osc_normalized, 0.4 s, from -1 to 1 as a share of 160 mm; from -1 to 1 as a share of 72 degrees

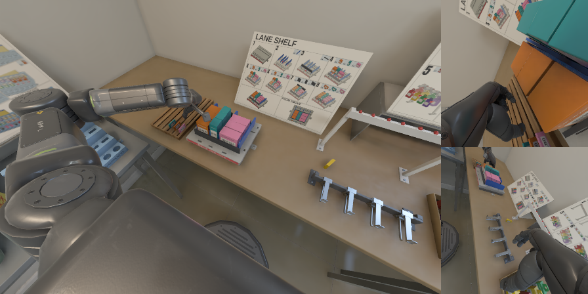R 300 -402 208, 0 1 -100, 71 70 0, 79, tips 15 0 124, 24 94 126, 6 94 125, -10 40 66, -21 39 60. L 446 402 68, 0 47 -88, -100 1 0, 31, tips 14 -15 124, 15 -79 126, 6 -44 74, -10 -40 66, -21 -39 59. Base. Head 29 52. Camera 91 36 499, 49 30 -82, 49 -87 -3

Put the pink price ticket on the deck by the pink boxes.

[-0.056, 0.002, 0.016, -0.001, -0.005, 0.000, -0.65, 0.000, 0.000, 0.000, 0.000, 0.000, 0.000, 0.000, 0.000, 0.000, 0.000, 0.000, 0.000, 0.000, 0.000, 0.000, -0.048, 0.001, 0.023, 0.000, -0.007, 0.000, 0.35, 0.000, 0.000, 0.000, 0.000, 0.000, 0.000, 0.000, 0.000, 0.000, 0.000, 0.000, 0.000, 0.000, 0.000, 0.000, -0.404, 0.009, -0.007, 0.000, 0.000]
